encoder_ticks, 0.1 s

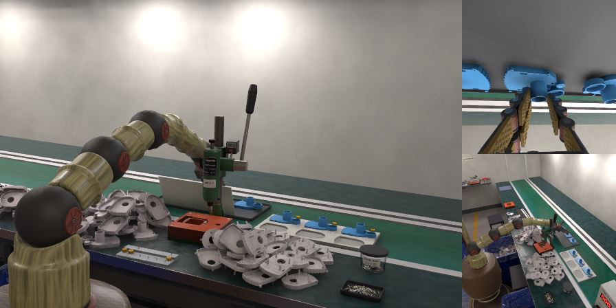R joints -7 69 -1 45 7 19 171, 1057 141 49, 72 13 -68, -18 98 0, 27. Torso joints 70. Base. Camera -725 -763 596, 89 42 -20, 43 -90 3
1967,2837,2039,2562,2131,2266,3990,27,70,0,0,2048

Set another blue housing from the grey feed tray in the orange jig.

1967,2815,2036,2574,2127,2279,3995,16,70,0,0,2048
